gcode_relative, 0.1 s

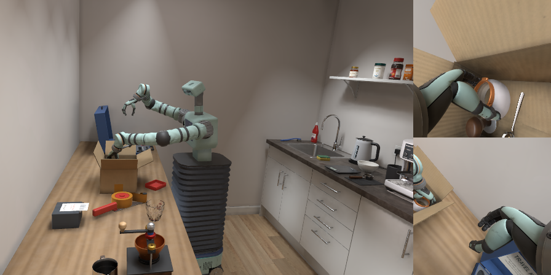R 502 -138 397, 0 0 -100, 100 0 0, 34, tips 12 16 104, 18 62 105, 3 62 105. L 608 98 96, -13 12 -98, -70 69 18, 67, tips 13 0 106, 17 -80 106, 3 -80 106. Base. Camera 710 1990 733, -35 -91 -21, -94 33 9

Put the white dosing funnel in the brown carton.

T1 G91 G1 X0.0 Y0.0 Z0.0 A0.0 B0.0 C0.0 S34.1
T2 G91 G1 X-0.7 Y-0.3 Z-15.1 A0.0 B0.0 C0.0 S53.0
